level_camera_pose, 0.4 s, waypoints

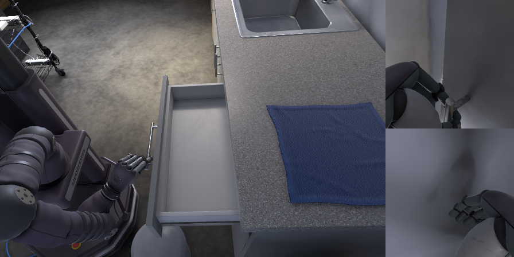R -791 333 89, 95 9 -29, -30 41 -86, 114, tips 15 -24 137, 21 109 141, 4 109 141, -13 110 136, -28 111 118. L -198 697 410, 60 23 77, -36 93 0, 0, tips 12 -36 139, 18 -43 138, 7 -37 66, -9 -35 60, -23 -35 53. Camera 1489, -6 79 61, 100 7 0
R302583272595509471470541414114t500500500i500500500m500500500r500500500l500500500 L451674353560523577464593500000t500500500i500500500m500500500r500500500l500500500

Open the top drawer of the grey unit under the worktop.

L450674353560523577464593500033t503531500i497467503m499501512r500502509l501503508
